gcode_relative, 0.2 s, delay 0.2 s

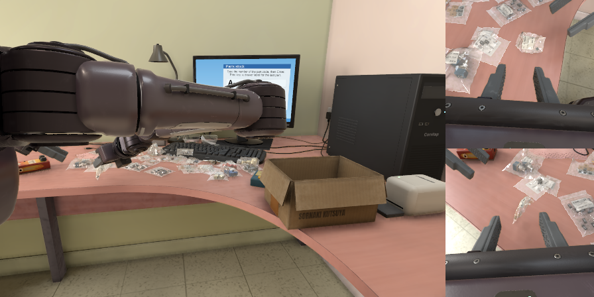R 545 -97 70, 60 62 -51, 72 -69 1, 55. L 580 54 81, 25 -75 -61, -95 -31 0, 40. Camera -236 -384 321, 96 -10 -26, -10 -99 1

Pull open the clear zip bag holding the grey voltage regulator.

T1 G91 G1 X4.4 Y7.6 Z-10.0 A2.1 B-2.2 C-7.2 S49.0
